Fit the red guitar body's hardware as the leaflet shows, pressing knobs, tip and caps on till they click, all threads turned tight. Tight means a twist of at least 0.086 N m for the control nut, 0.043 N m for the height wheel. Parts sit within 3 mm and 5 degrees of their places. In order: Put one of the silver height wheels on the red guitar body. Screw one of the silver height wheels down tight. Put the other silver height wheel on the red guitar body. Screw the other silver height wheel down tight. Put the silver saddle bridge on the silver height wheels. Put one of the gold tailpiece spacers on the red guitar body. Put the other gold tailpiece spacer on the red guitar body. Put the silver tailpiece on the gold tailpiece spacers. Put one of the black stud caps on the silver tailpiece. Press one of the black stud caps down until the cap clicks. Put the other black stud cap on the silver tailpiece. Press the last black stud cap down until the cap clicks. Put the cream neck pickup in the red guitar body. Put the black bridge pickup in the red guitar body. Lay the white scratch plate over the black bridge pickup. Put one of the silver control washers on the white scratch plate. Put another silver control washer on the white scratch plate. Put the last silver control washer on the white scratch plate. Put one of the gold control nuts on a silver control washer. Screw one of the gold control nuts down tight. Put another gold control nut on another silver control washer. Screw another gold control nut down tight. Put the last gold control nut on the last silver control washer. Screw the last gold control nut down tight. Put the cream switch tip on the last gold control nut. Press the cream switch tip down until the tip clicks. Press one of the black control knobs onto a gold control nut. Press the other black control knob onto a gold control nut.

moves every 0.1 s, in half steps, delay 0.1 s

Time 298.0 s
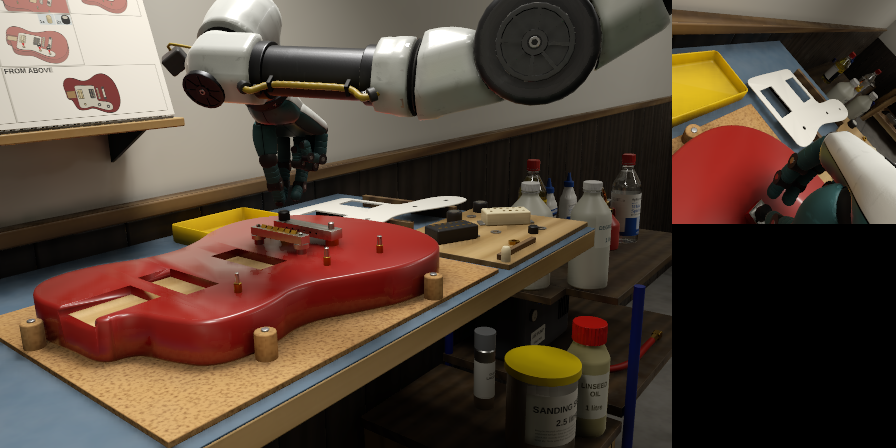C514 R486533450500600500538500593017t515531624i524562625m506564625r490540564l478540556e546494386

R548480536500504500500i500503500r500500502
R559482547500506500500
R572486555500506500500l500500501
R585488561500508500500
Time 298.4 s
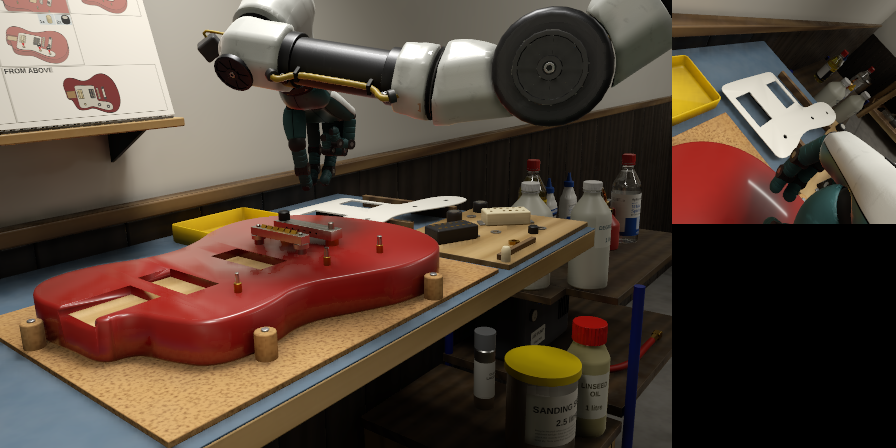C514 R498530460500600500541500591021t515529624i524565625m506565625r490540566l478540558e553499392

R593490560500508500500
R598492558500508500500
R601494551500508500500l501499501
R601496545502508498500
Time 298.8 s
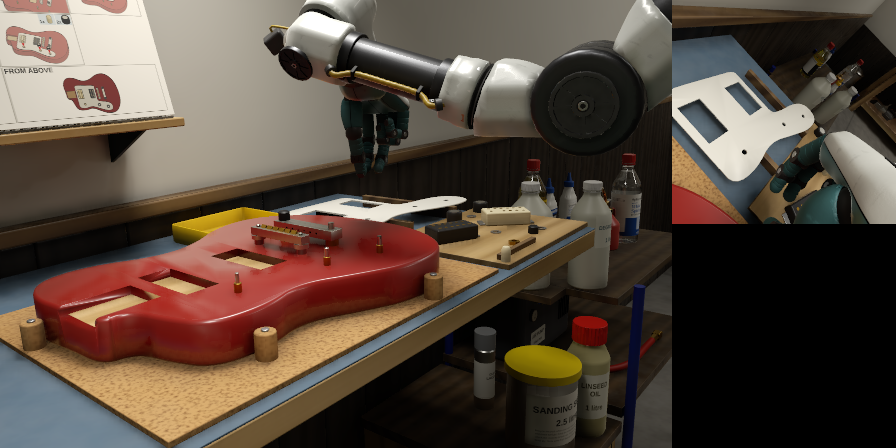C514 R518529472499600499546501589021t515529624i524565625m506565625r490540566l478540559e566506401

R605496535502508498500
R602496525500508500500
R597498518500508500500
R591500513500506498500
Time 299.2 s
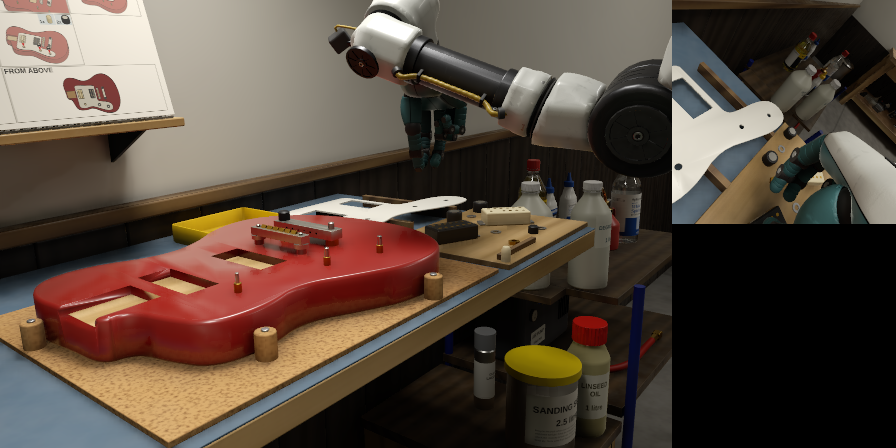C514 R539529478499600500551500586021t515528624i524565625m506565625r490540566l479539560e585511409

R584502506500506498500
R580506502500506500500
R575510499500506500500
R569512496
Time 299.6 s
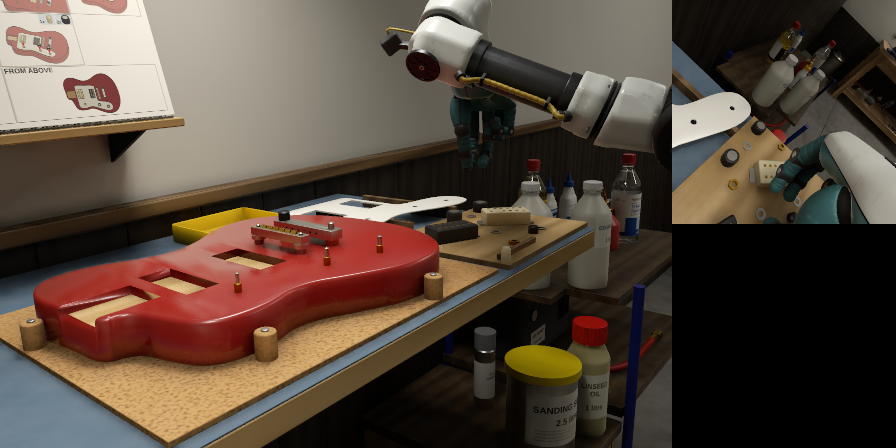C514 R556531479500600501554500584021t515528624i524565625m506565625r490540566l479539560e604513414

R561514495498504500500
R555518497500504500500
R549520496500504500500
R541524495500504500500
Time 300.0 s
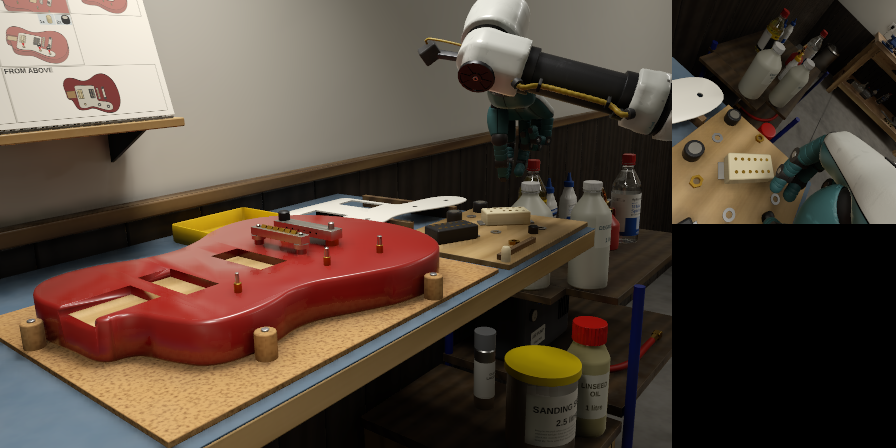C514 R567536478500600500556500583021t515528624i524565625m506565625r490540566l479539560e620510418

R535526496
R529530497500502500500
R521534496500504498500
R514536498
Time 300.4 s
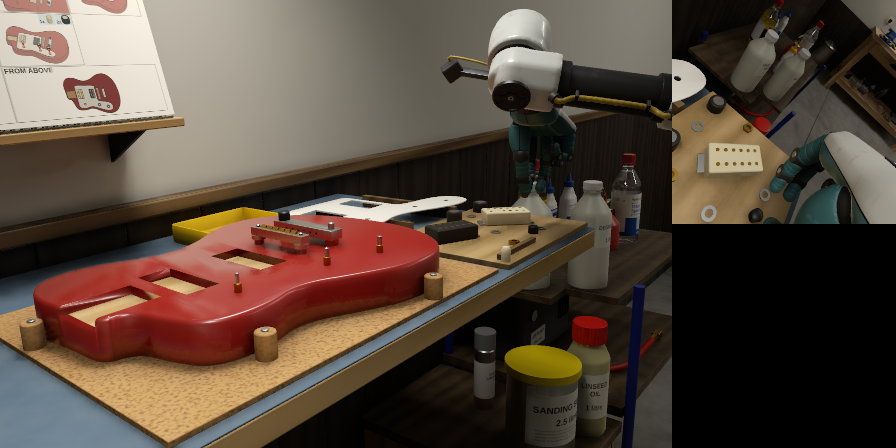C514 R574542478500600500558500581021t515528624i524565625m506565625r490540566l479539560e628508418

R506534497500502500500
R502526498500502500500
R500516498
hold
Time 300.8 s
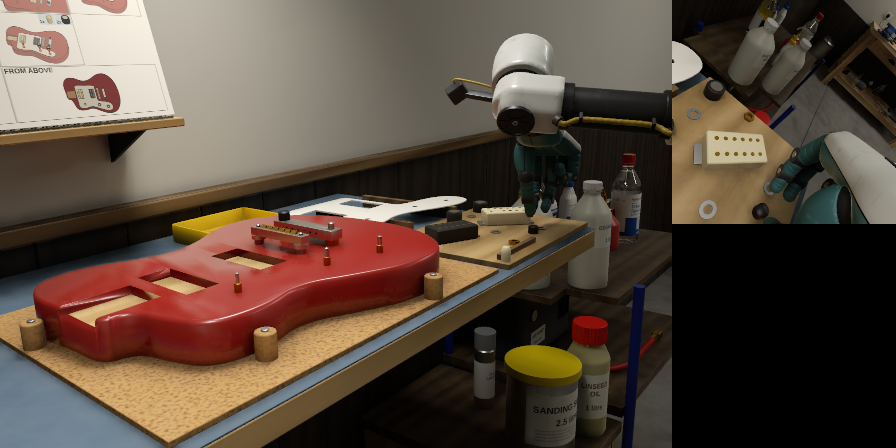C514 R575548478500600500559500580021t515528624i524565625m506565625r490540566l479539560e628510415

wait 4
R498498498
hold
hold
hold
R498498498
R496502498
R496504498
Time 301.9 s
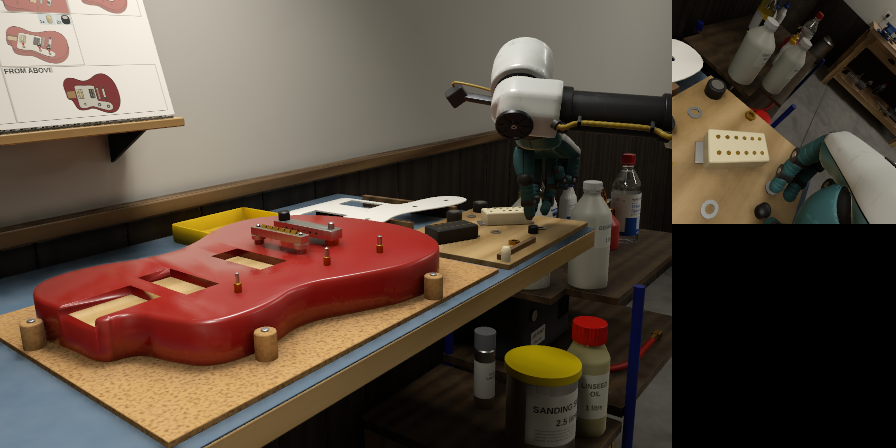C514 R575549478500600500559500580021t515528624i524565625m506565625r490540566l479539560e628511414

R496504498
R498504498
R498506498
R500508498
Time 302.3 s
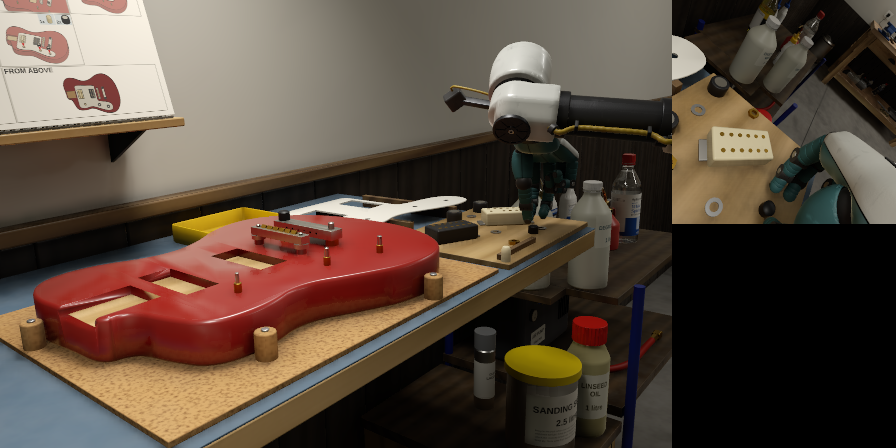C514 R574550478500600500559500580021t515528624i524565625m506565625r490540566l479539560e627512413

R498508498
R498510498
R498508498
R500508498
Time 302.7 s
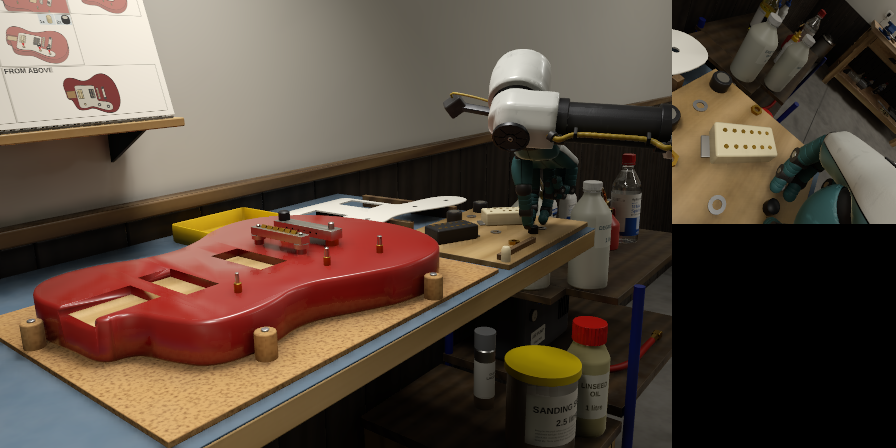C514 R574553478500600500559500580021t515528624i524565625m506565625r490540566l479539560e626513412

R500508498
R500508498
R498508500
R498506500
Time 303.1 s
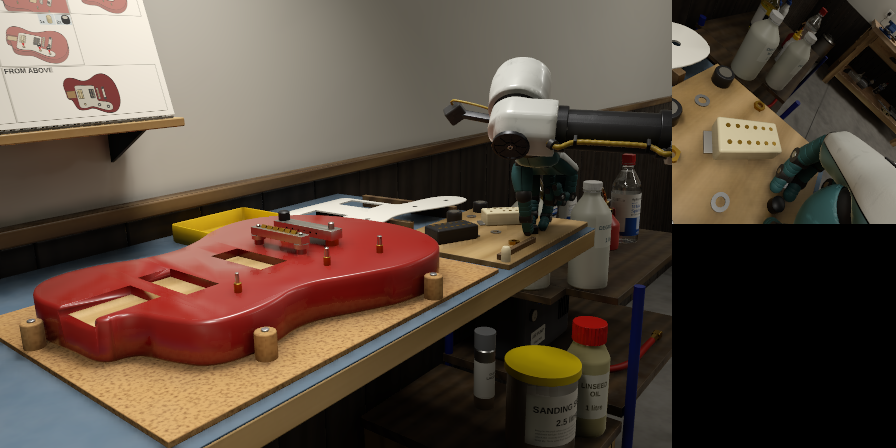C514 R574555478500600500559500580021t515528624i524565625m506565625r490540566l479539560e626513412

R500496498
hold
hold
R498498498
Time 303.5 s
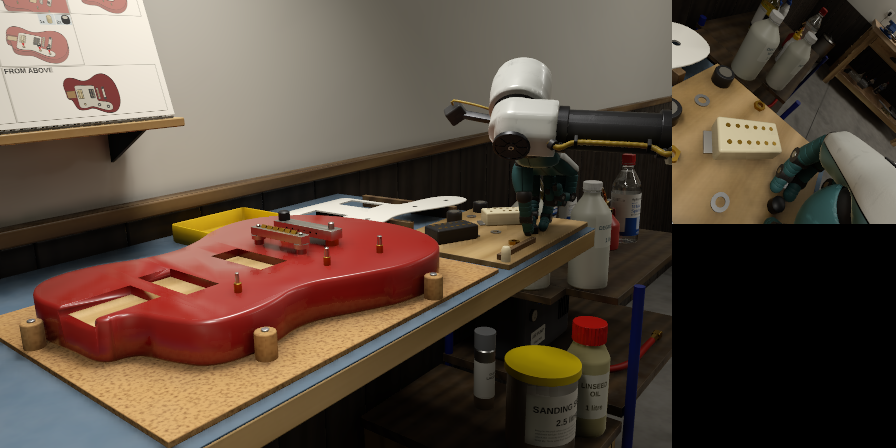C514 R574555478500600500559500580021t515529624i524565625m506565625r490540566l479539560e626513412

hold
hold
Rt500504500i500495500m500495500
hold
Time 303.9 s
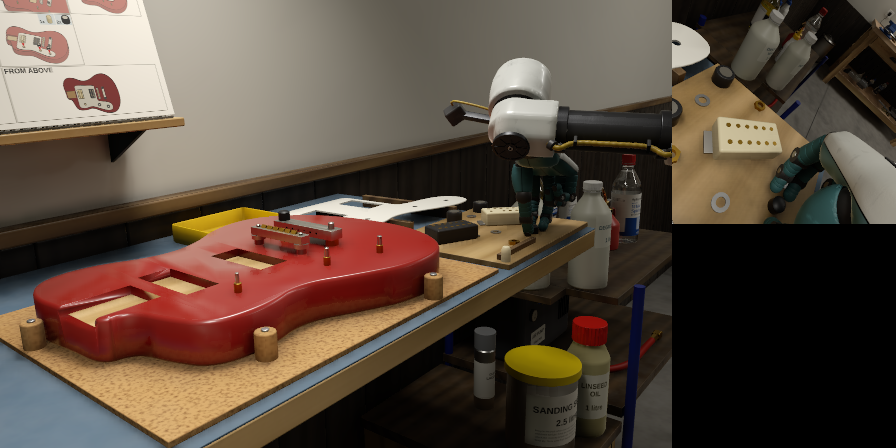C514 R574555478500600500559500580021t515529624i524565625m506565625r490540566l479539560e626513412

Ri500494500m500495500
Rt500503501i500493500m500495500
Rt500503501i500493500m500495500
Rt500504500i500492499m500495500
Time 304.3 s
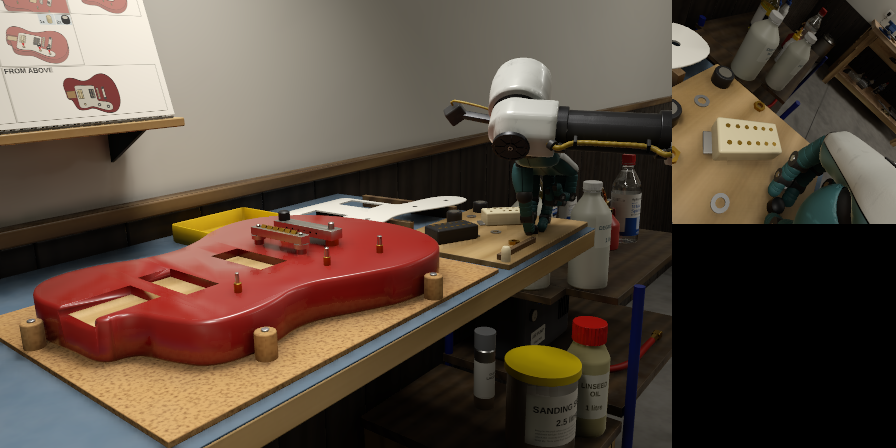C514 R574555478500600500560499580011t515533625i524559626m506558626r490540566l479539560e626513412

Rt500503499i499495498m500499499
Rt500508497i498495498m500498498r500500499l500500499
Rt501513496i498494498m500495497r500500497l500500497
Rt502514495i498493497m500494497l501500497
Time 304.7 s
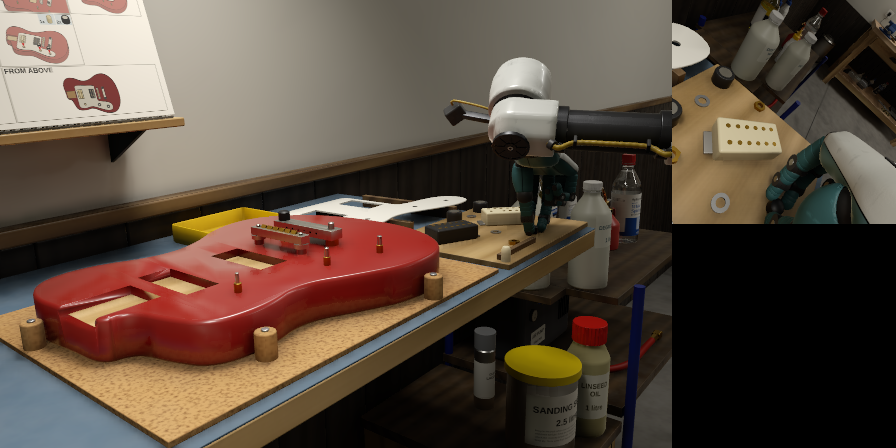C514 R574555478500600500559500580007t515534624i524556626m506557625r490540566l479539559e626513412

Rr500500497
Rt502513496r500500497l501501498
Rr500500497l500500498
hold
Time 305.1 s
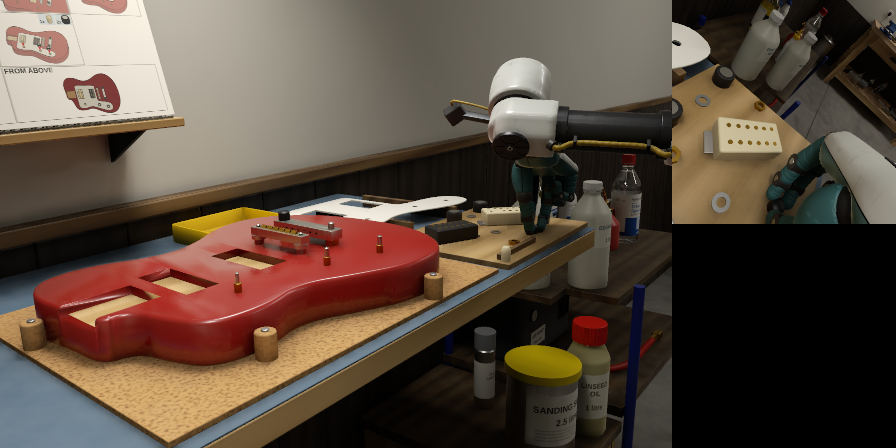C514 R574555478500600500559500580006t515535624i524556626m506557625r490540562l479540555e626513412

Rr500500497l500500498
R498496498
R498490498
R498480498r500501498l500501498
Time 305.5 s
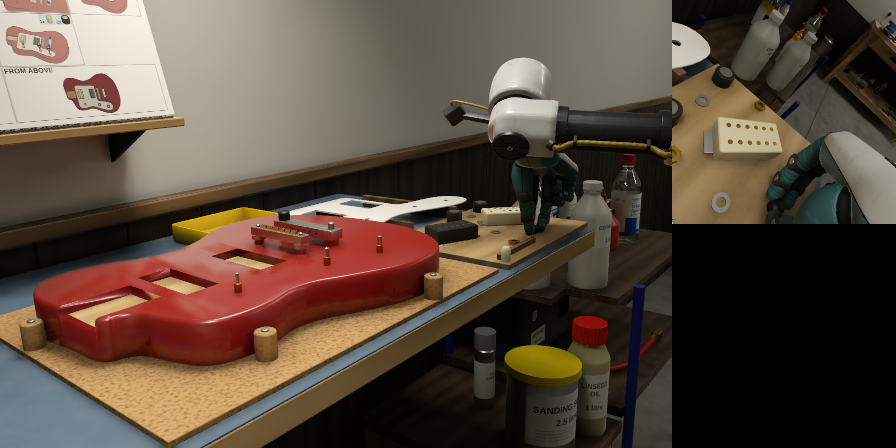C514 R574555478500600500559500580006t515535624i524556626m506557625r491540559l479540553e626513412

R500464498
R500450498500498500500
R496446498500492500500r499501499l500501499
R493450495500488500500
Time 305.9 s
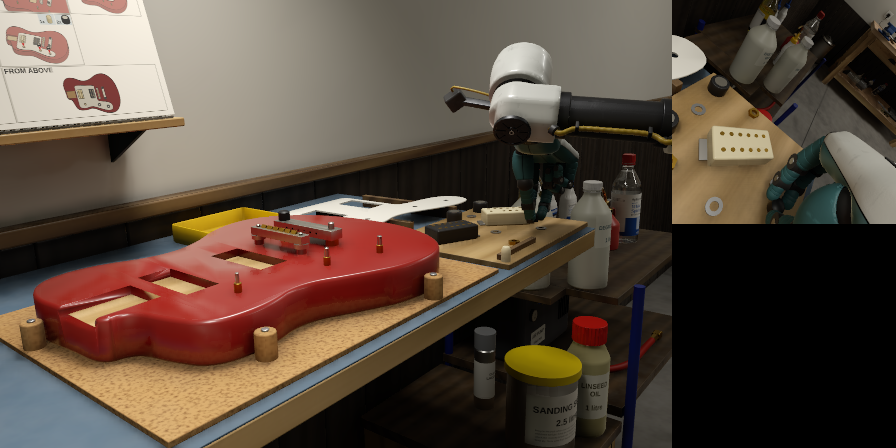C514 R574547478500600500559500581006t515535624i524556626m506557625r491541557l479541551e629510416

R489456493500486500500
R483458488500486500500r500502499l500501500
R478460485500486500500
R472464484498486500500
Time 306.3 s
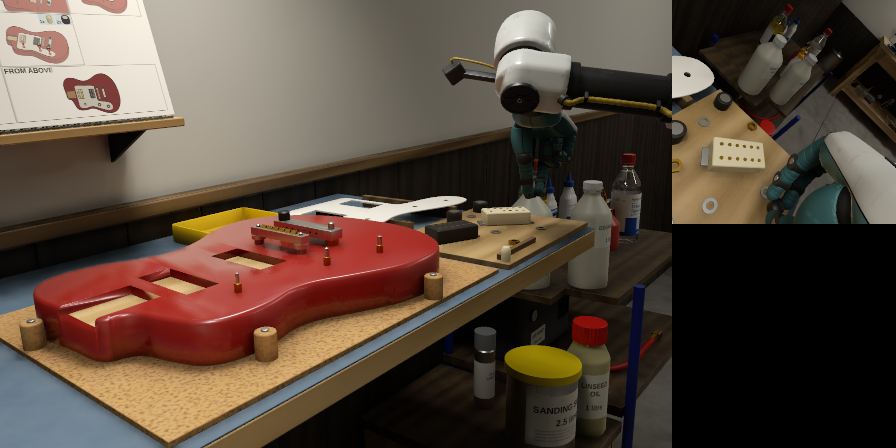C514 R572540477500600500551500586006t515535624i524556626m506557625r490542556l478542551e630507418

R468468480498486500500
R462468477500486500500
R459472475500484500500
R453476472500482500500
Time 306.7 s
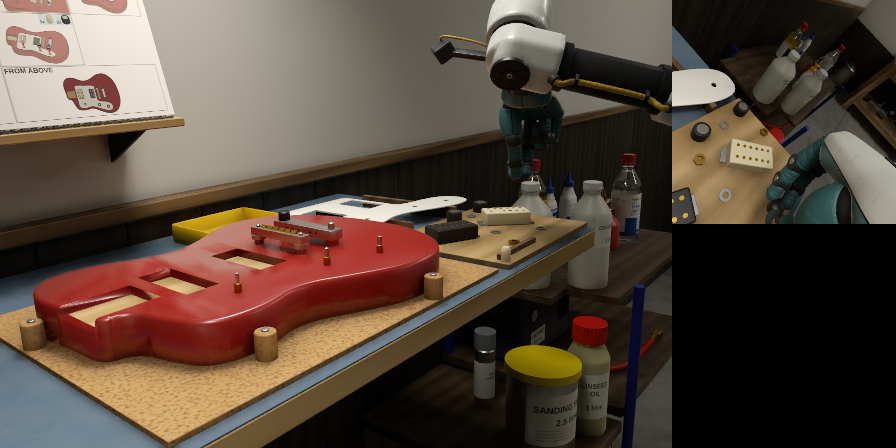C514 R565532473500600500541500591006t515535624i524556626m506557625r490543556l478542551e623511416

R448480467500482500500
R444482465500480500500
R440486462500478500500
R436488460500476500500
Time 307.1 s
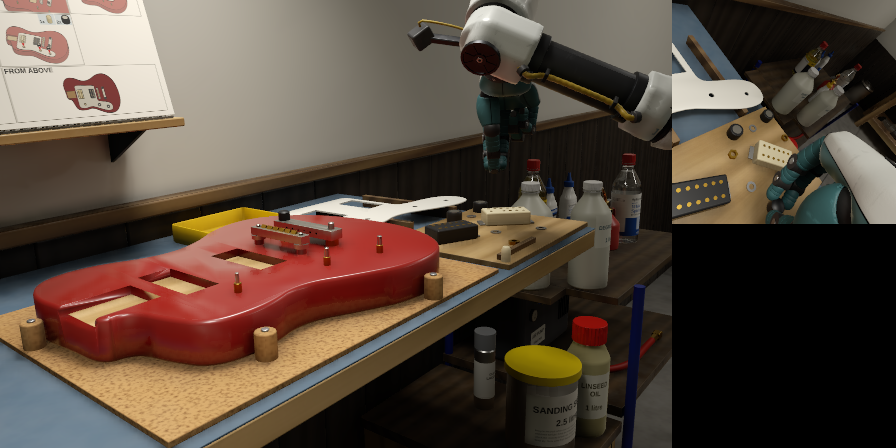C514 R556529467500600500530500595006t515535624i524556626m506557625r490543556l478542551e613516411

R431492457500476500500
R425494455502474500500
R416496447500470500500
R410498445500468500500
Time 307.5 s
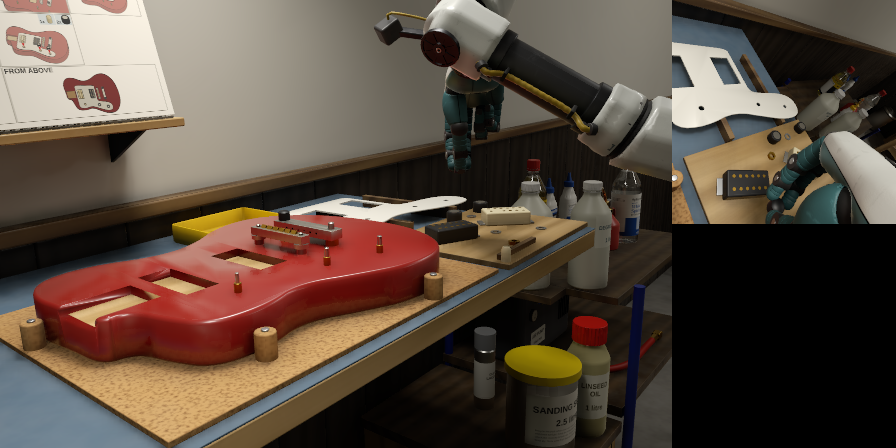C514 R539528458500600500510500599006t515535624i524556626m506557625r490543556l478542551e593521396

R406500442500466502500
R405500440500466502500
R406502442500466502500
R412504445502468500500
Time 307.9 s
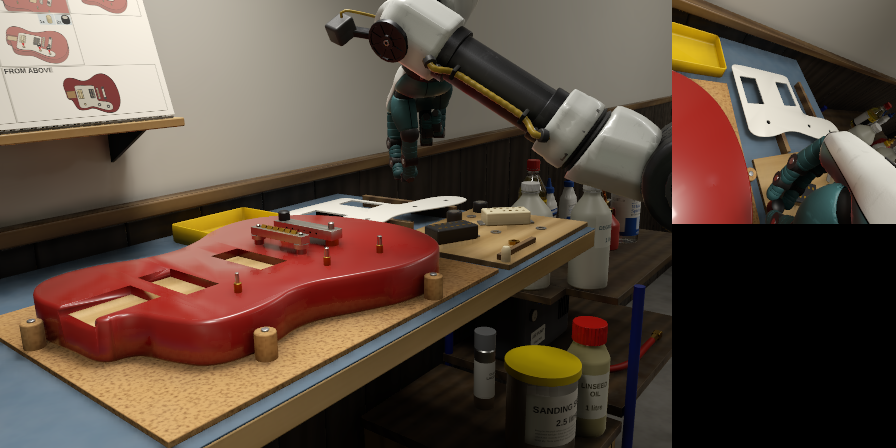C514 R520528446500600499486501599006t515535624i524556626m506557625r490543556l478542551e578521382

R423508450502472500500
R435508458500476502500
R450512468500480502500
R463514475500484502500
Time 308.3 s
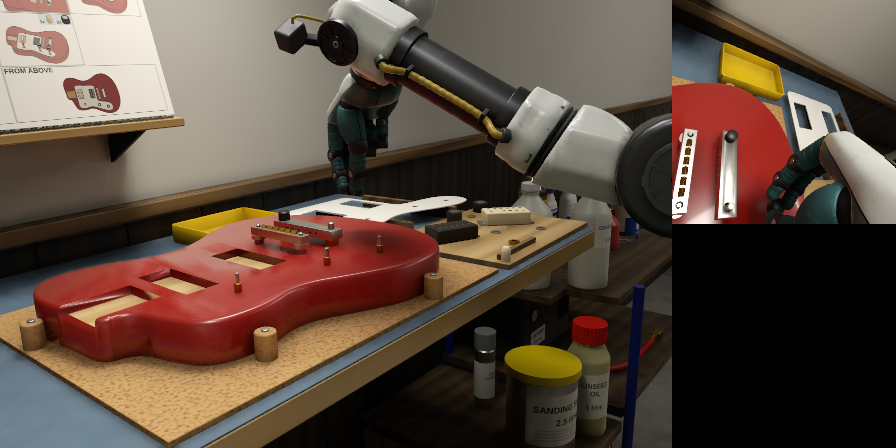C514 R504530438500600500467500594006t515535624i524556626m506557625r490543556l478542551e570518374

R480516483500490500500
R491512491500494500500
R499508496
R500500498500498502500t503513496i499493498m499494497
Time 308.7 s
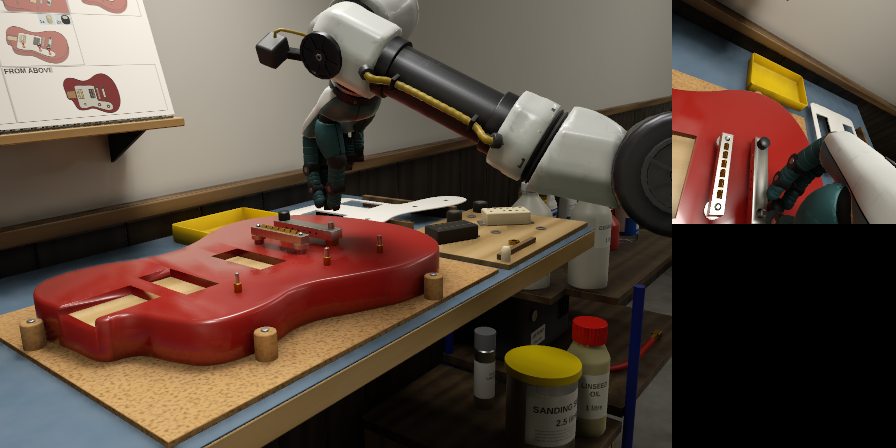C514 R500534435501600500461500592006t515535624i524556626m506557625r490543556l478542551e570518372

hold
hold
hold
hold
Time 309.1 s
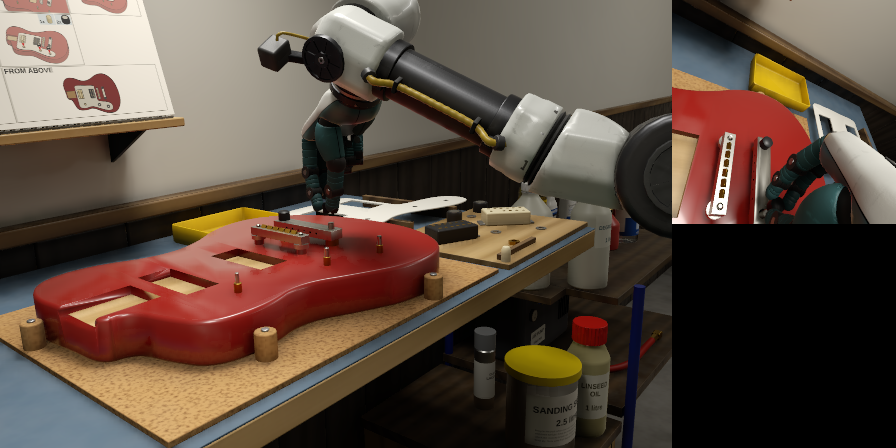C514 R500534435500600500460500592005t516536624i525557626m505556624r490543556l478542551e570518372

hold
R502496496
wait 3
R502498498
R502502496
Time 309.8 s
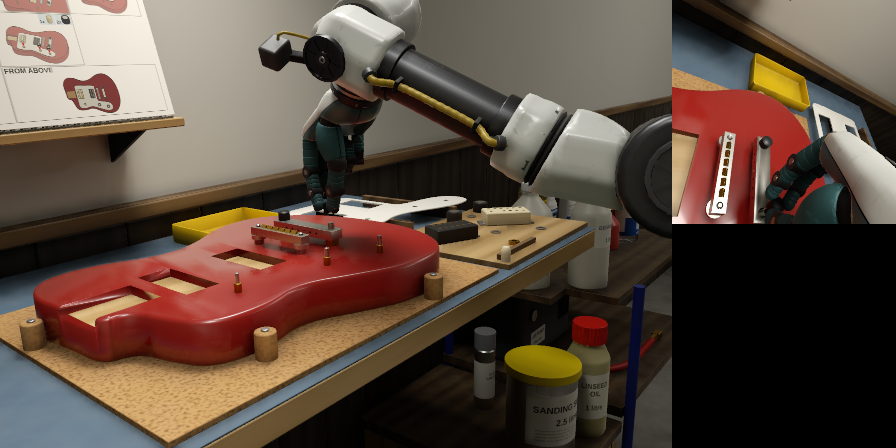C514 R500534435500600500460500592005t516536624i525557626m505556624r490543556l478542551e570518372

R504504497502500502500
R504504497
R504504499
R502506498
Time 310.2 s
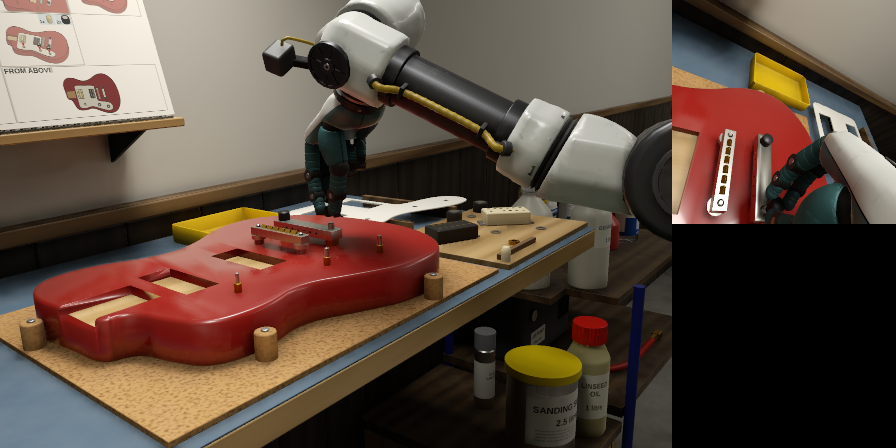C514 R500535435499600500460499592005t516536624i525557626m505556624r490543556l478542551e572519372

R500508498
R500508496t501512496i497492497m500495498
R500506496
R500506496
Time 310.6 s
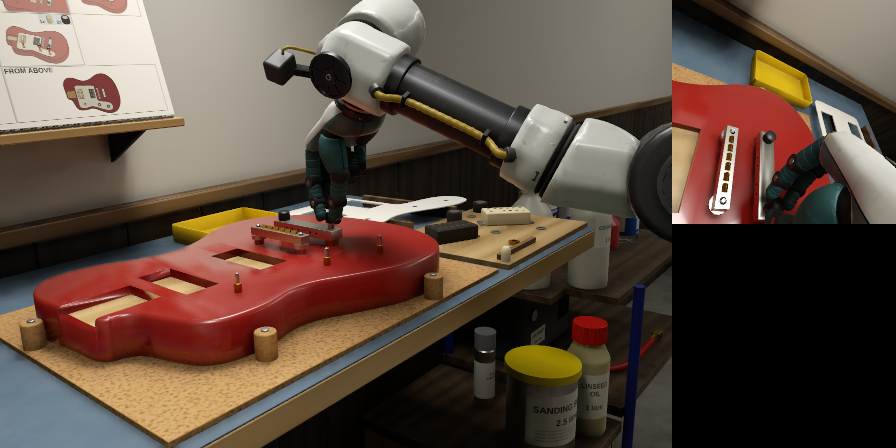C514 R500537435499600500460499592005t516536624i524556626m505556625r490543556l478542551e572520372

R500510496
R500496498
hold
hold
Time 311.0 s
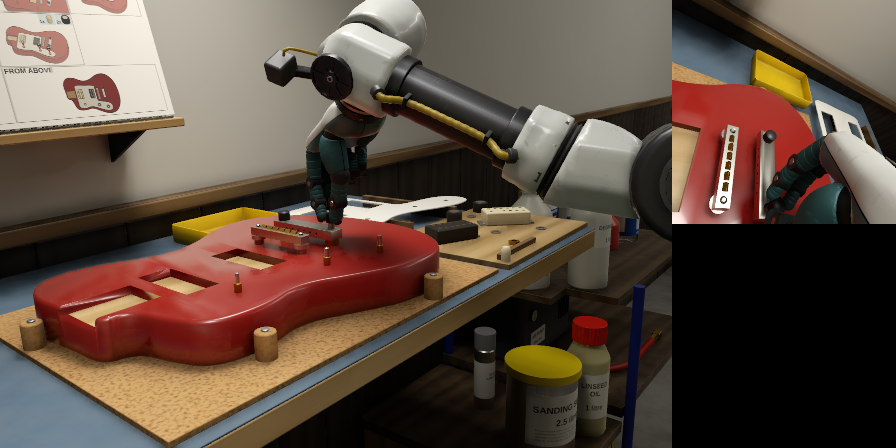C514 R500537435499600500460499592005t516536624i524556626m505557625r490543556l478542551e572520372

hold
hold
hold
hold
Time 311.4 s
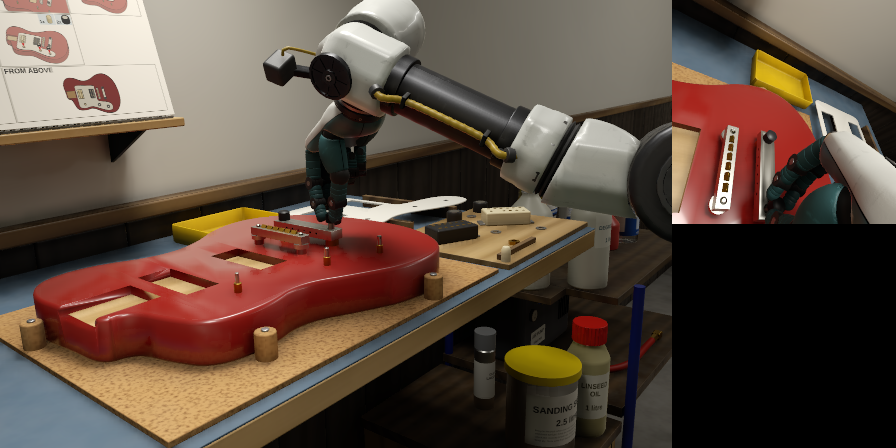C514 R500537435499600500460499592005t516536624i524556626m505557625r490543556l478542551e572520372

R500496496
R499494494
R499498494t500512496
R500500496
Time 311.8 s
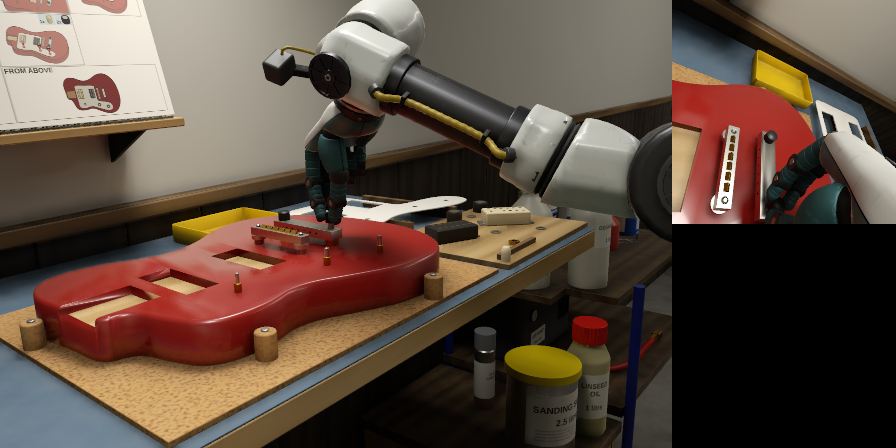C514 R500537435499600500460499592005t516536624i524556626m505557625r490543556l478542551e572520371

R502504496
R502504498
R500506498
R500506498
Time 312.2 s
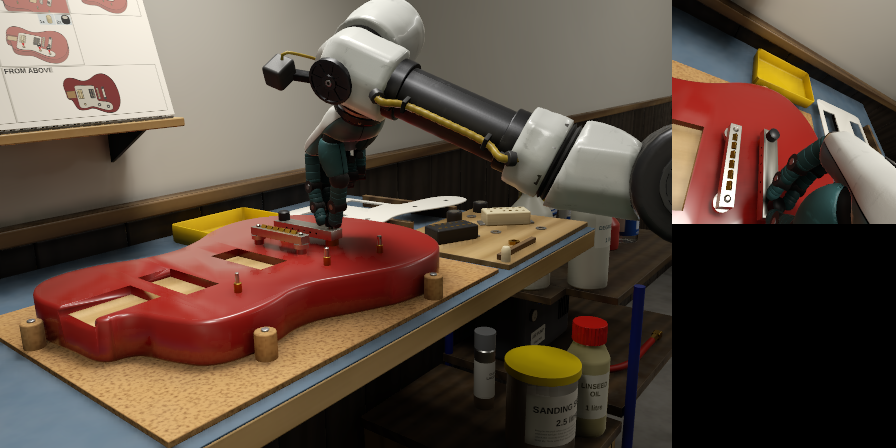C514 R500539435499600500460499592005t515536624i524556626m505557625r490543556l478542551e573520371

hold
hold
Rt500509497i499494498m500496498
Rt500503499i500498499m500499499
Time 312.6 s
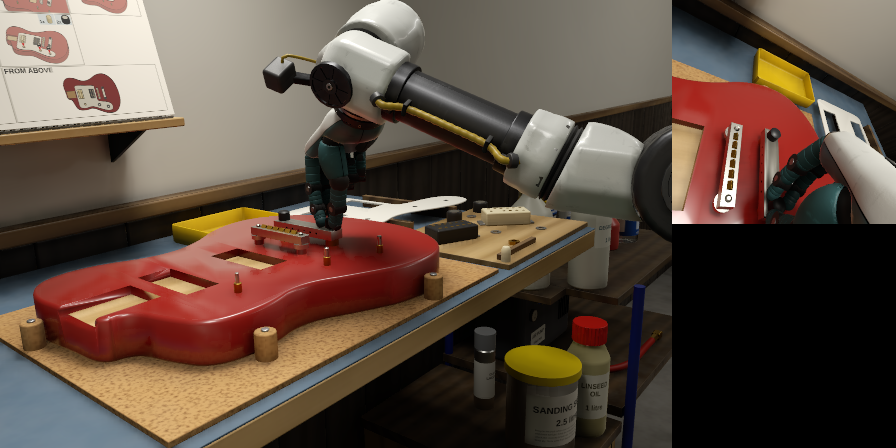C514 R500539435499600501460499592005t515536624i524556626m505557625r490543556l478542551e573520371

Rt500499500i500501500m500501500
Rt500497500i500504500m500503500
Rt500495500i500505500m500505500
Ri500504500
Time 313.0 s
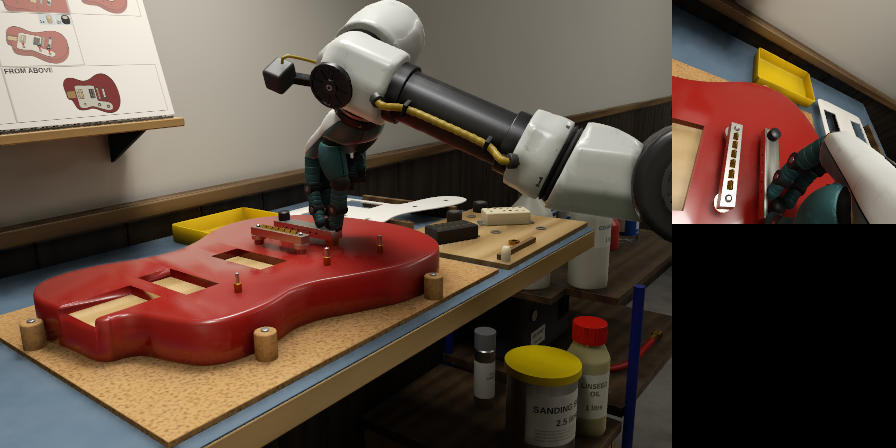C514 R500539435499600500460499592012t515532624i524558625m505560624r490543556l478542551e573520371

Rt500499500i500504501
Ri500504501
hold
R500492498i500504501
R500484496
